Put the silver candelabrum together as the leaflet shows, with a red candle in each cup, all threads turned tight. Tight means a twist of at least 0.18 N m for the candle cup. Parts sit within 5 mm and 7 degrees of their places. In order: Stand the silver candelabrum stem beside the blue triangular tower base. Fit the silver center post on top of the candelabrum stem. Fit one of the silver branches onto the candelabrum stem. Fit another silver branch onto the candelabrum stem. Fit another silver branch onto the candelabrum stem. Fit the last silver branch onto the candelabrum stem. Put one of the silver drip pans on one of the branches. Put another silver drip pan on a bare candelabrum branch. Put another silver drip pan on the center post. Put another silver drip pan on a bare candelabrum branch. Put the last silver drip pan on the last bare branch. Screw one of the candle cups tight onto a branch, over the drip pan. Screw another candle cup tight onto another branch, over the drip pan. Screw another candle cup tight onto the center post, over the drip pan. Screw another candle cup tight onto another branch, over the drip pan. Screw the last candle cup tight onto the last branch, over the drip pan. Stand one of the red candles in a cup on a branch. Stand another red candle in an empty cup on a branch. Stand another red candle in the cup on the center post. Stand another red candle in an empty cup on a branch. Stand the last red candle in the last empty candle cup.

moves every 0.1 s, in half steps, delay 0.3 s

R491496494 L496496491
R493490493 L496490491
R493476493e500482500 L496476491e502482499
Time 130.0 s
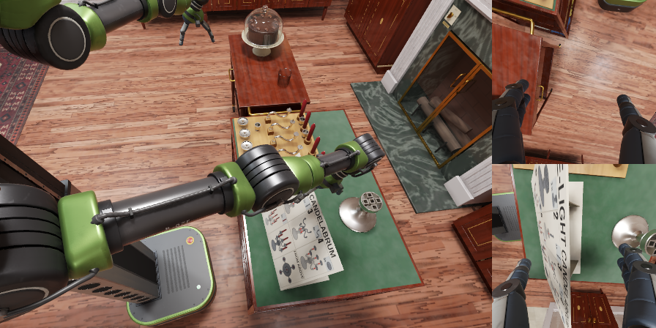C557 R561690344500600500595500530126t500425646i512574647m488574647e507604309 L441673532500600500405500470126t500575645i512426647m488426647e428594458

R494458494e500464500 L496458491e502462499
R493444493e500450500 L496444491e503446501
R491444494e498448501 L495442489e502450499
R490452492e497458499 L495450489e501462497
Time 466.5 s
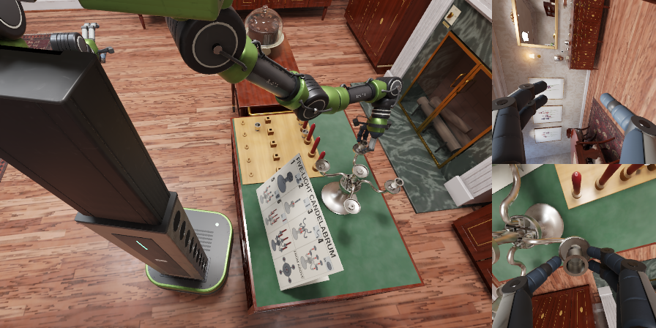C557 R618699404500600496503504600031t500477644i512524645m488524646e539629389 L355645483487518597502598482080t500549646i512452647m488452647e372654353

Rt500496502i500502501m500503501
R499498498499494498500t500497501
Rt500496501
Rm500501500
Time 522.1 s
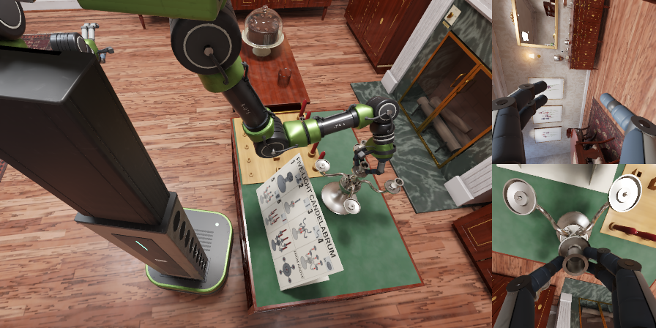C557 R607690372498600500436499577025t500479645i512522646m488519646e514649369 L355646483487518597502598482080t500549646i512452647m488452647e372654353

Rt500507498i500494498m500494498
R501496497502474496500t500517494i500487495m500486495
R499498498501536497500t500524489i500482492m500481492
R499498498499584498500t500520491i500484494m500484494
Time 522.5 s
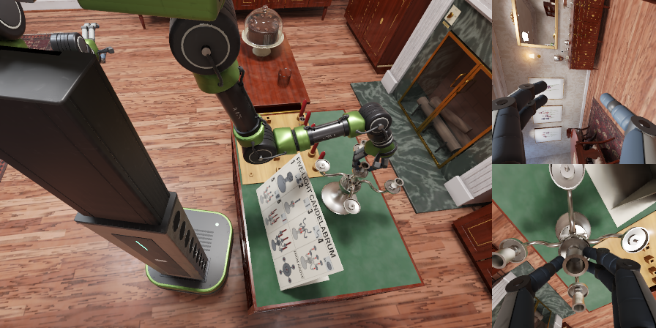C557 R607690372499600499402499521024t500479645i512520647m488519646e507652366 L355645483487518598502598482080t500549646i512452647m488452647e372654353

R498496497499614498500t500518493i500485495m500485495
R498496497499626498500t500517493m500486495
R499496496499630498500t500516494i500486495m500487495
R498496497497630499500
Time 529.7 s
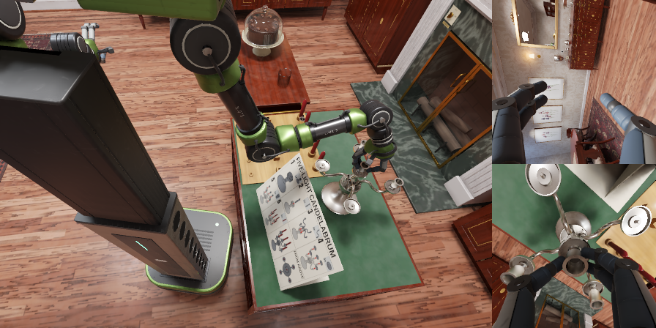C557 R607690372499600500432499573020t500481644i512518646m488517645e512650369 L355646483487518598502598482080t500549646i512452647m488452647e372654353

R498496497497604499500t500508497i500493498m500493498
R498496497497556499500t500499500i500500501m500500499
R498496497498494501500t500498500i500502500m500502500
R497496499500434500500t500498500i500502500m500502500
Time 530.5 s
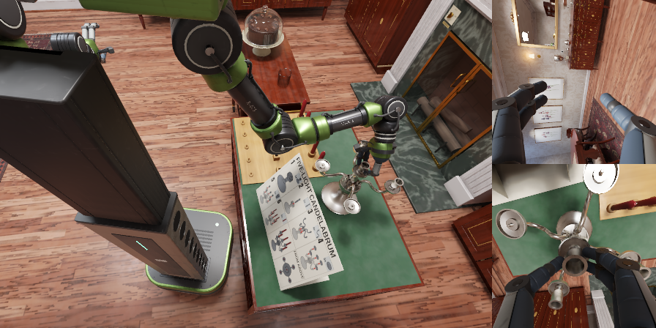C557 R607690372499600500476499597026t500478644i512521646m488519646e520646371 L355646483487518597502598482080t500549646i512452647m488452647e372654353

R501498497499466498500
hold
hold
hold
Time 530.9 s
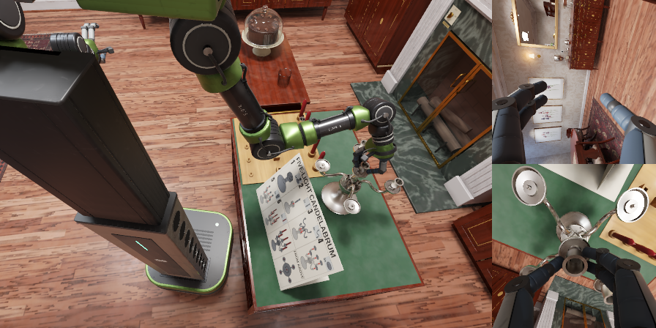C557 R608690372499600499433500575026t500478644i512521646m488520646e513649369 L355646483487518597502598482080t500549646i512452647m488452647e372654353

R496496498503502498500t500500502m500501501
R495496496t500504499i500495499m500496499
Rt500514495i500488496m500488496
Rt500524490i500480493m500481493
Rt500523489i500480492m500482493
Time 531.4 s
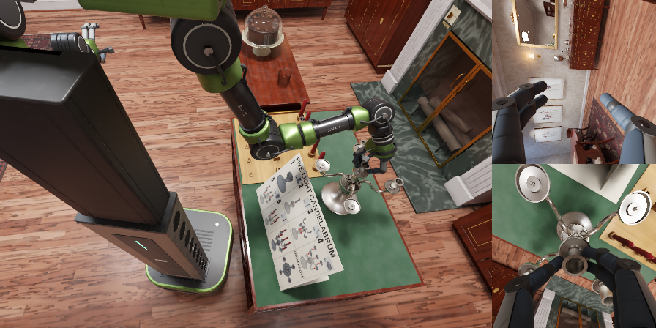C557 R608690372500600500433500574026t500478645i512521646m488520646e512650369 L355646483487518597502598482080t500549646i512452647m488452647e372654353

R499496498502504499500t500523490i500479492m500482493
R498496497502526499500t500517493i500483494m500487495
R498496497500554500500t500514495i500485495m500489496
R496496498500574500500
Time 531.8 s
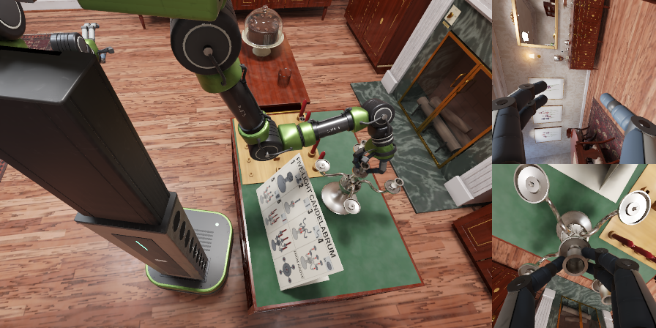C557 R607690372500600501433499574020t500482643i512519646m488516645e512650369 L355645483487518598502598482080t500549646i512452647m488452647e372654353

R496496498498578501500
R498496497498558501500
hold
R496496498500514500500
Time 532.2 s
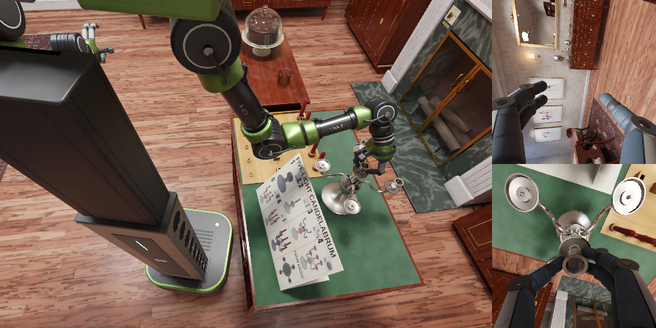C557 R607690372500600501457499590020t500481644i512519646m488517645e517648370 L355645483487518598502598482080t500549646i512452647m488452647e372654353

R496496498
hold
hold
R499496498500490500500t500508498i500492498m500494499
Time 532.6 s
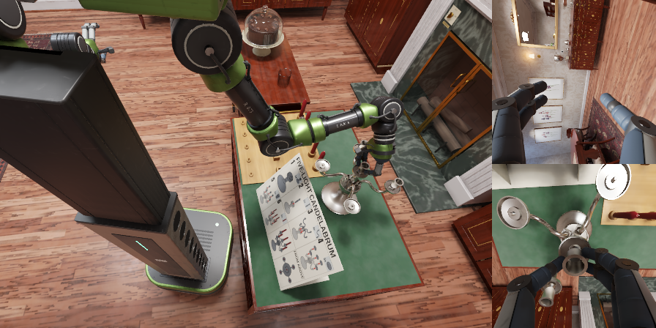C557 R607690372500600501476499597020t500481644i512519646m488517645e519647371 L355645483487518598502598482080t500549646i512452647m488452647e372654353

R499496498500476500500t500499500i500499500m500499500
R497496499500440500500t500499500i500501500m500501500
R497498499502412499500t500498500i500502500m500502500
R496498498499424498500
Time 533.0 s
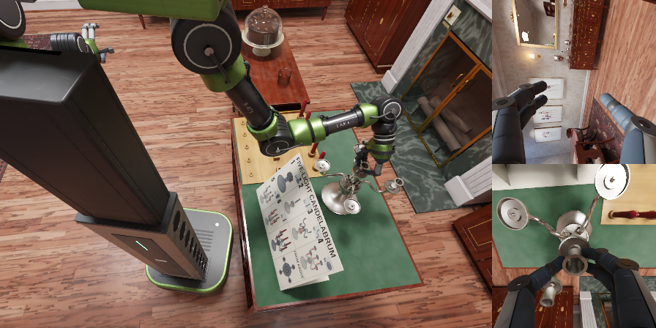C557 R607690372500600501474499597021t500480644i512520646m488517646e519647371 L355646483487518597502598482080t500549646i512452647m488452647e372654353

R498496497501454497500
hold
Rt500501499m500500499
hold
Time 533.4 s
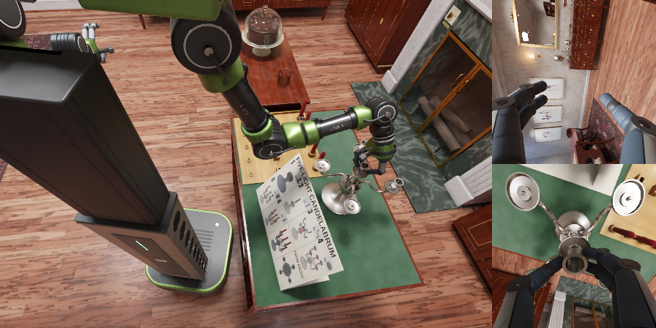C557 R607690372499600501438499579026t500478644i512522646m488519646e513649369 L355646483487518597502598482080t500549646i512452647m488452647e372654353

Rt500501500
R496500498t500500501i500498500m500500501
R495500496499502498500t500506499i500493498m500495499
Rt500513496i500488497m500490498
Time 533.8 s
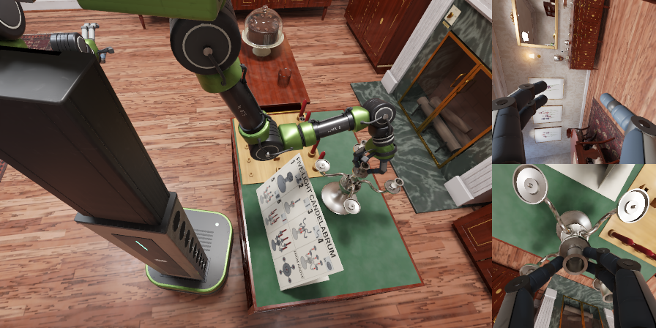C557 R608690372500600501435499576025t500479644i512522646m488519645e513650369 L355645483487518598502598482080t500549646i512452647m488452647e372654353

Rt500516494i500486496m500487496
R496500498500514500500t500515494i500487496
R496500498500538500500t500517493i500484495m500486495
R498498497500560500500t500518493
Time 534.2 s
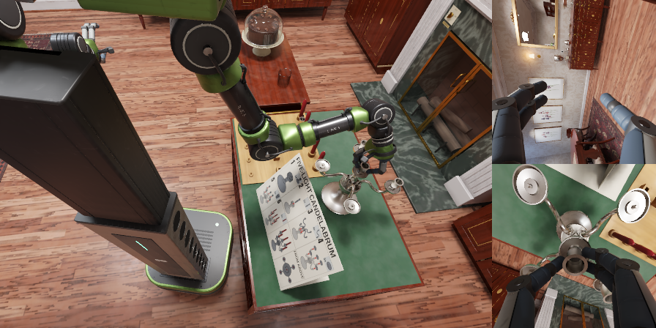C557 R607690372500600501435500576021t500481644i512519646m488517645e512650369 L355646483487518598502598482080t500549646i512452647m488452647e372654353

R498498497500574500500m500485495
R499498498500566500500t500519492i500484494
R499498498500542500500i500483494
Rt500520491i500482493m500483494
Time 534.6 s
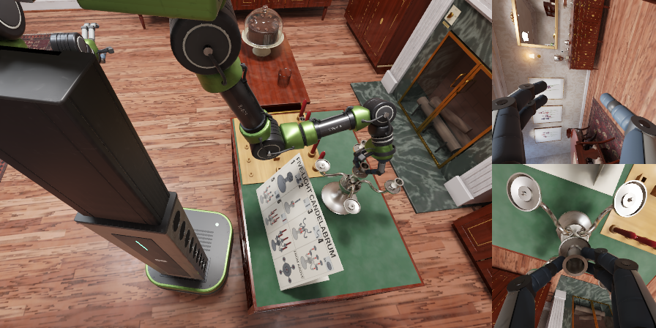C557 R607690371501600501453499589020t500481644i512519646m488517645e516648370 L355646483487518598502598482080t500549646i512452647m488452647e372654353

Rt500521491
Ri500481493m500483493
Rt500522490m500482493
Rt500517493i500485495m500486495
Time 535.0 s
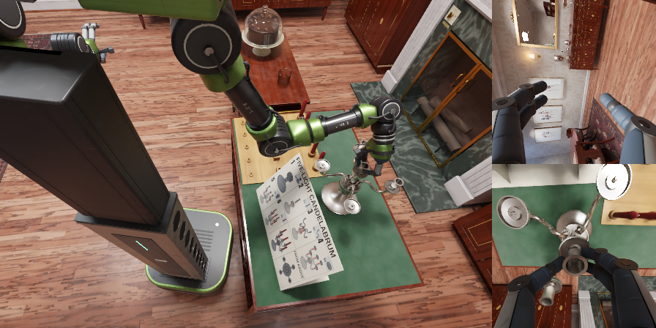C557 R607690372501600501476499597020t500481644i512518646m488517646e519647371 L355646483487518597502598482080t500549646i512452647m488452647e372654353

Rt500506498i500495499m500495499
Rt500499500i500501500m500501500
Rt500498500i500502500m500502500
Rt500497500i500503500m500503500
Rt500496500i500504500m500504500
Rt500493501i500508500m500509500
Ri500506500
Rt500496501
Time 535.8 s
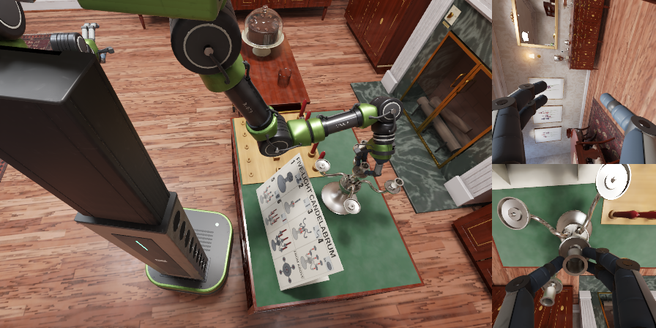C557 R607690371501600501476499597026t500478644i512522646m488520646e519647371 L355646483487518598502598482080t500549646i512452647m488452647e372654353

R496498498
Rt500499500
Rt500499500
hold
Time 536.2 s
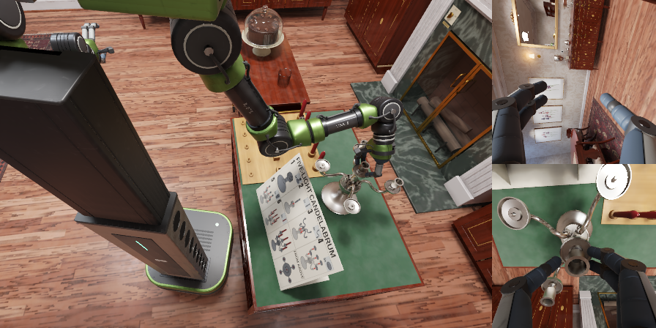C557 R607690371501600501476499597040t500472645i512528646m488528646e519647371 L355645483487518598502598482080t500549646i512452647m488452647e372654353

hold
R497498499500492500500t500502500i500498500m500499500
R497498499500478500500t500509498i500493499m500494499
R497498499500442500500t500504500i500496500m500496500
R497498499500412500500t500503500i500497500
R499498498499422498500t500511497i500491498m500491498
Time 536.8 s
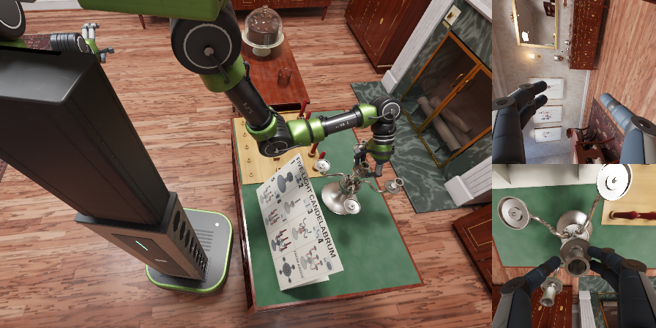C557 R607690371501600501472499596036t500474645i512526646m488527646e518647371 L355645483487518598502598482080t500549646i512452647m488452647e372654353

Rt500502500i500498500m500498500
Rt500496502i500502501m500501501
Rt500493502i500505501m500503501
Ri500503501m500502501
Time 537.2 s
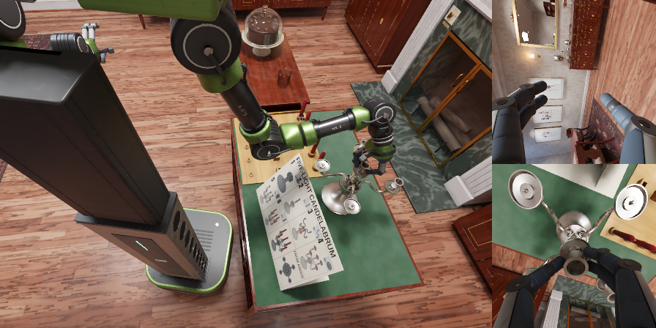C557 R607690372500600501436500577023t500481644i512520646m488521645e513650369 L355646483487518597502598482080t500549646i512452647m488452647e372654354

Rt500499500i500501500
R497496499t500503500i500498500m500499500
R498496501t500512497i500491498m500492498
R499496503t500505500i500495500m500495500
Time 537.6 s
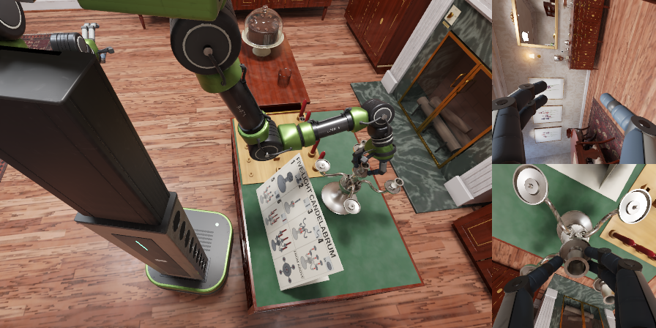C557 R607690372501600501435500576033t500474646i512524647m488524647e512650369 L355645483487518598502598482080t500549646i512452647m488452647e372654353

Rt500504500i500496500m500496500
Rt500504499i500497499m500497499
Rt500515494i500489496m500489496
Rt500524489i500482493m500482493
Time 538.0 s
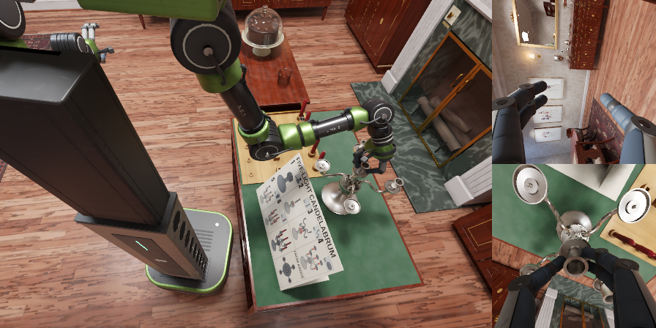C557 R608690372501600501435500576023t500480645i512520647m488520647e512650369 L355645483487518598502598482080t500549646i512452647m488452647e372654353

Rt500524488i500481492m500481492
R496496498498514501500t500524488i500479492m500479492
R496496498498538501500
R496496498500560500500t500523489
R498496497500574500500
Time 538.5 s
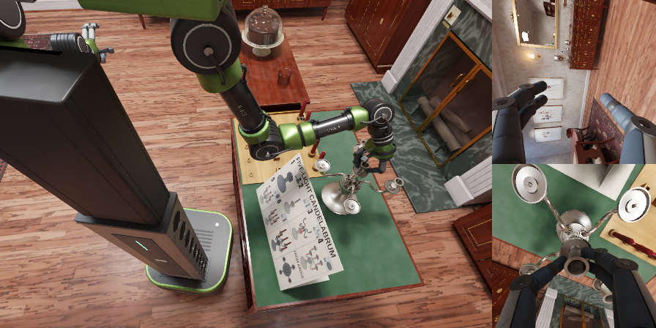C557 R608690372500600501436500577019t500483644i512519646m488520646e513650369 L355645483487518597502598482080t500549646i512452647m488452647e372654353

R498496497500566500500
R498496497500544500500
hold
hold
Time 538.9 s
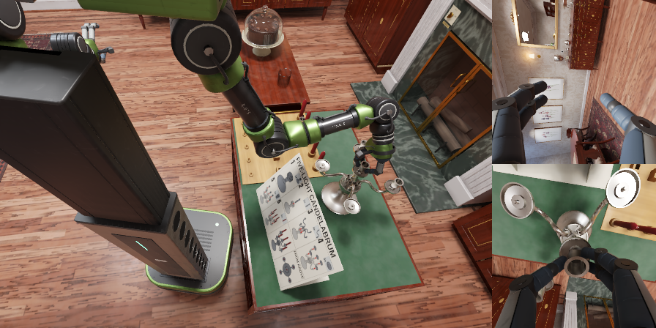C557 R607690372500600501467499594019t500483644i512518646m488519646e518647371 L355645483487518598502598482080t500549646i512452647m488452647e372654353

hold
hold
hold
hold
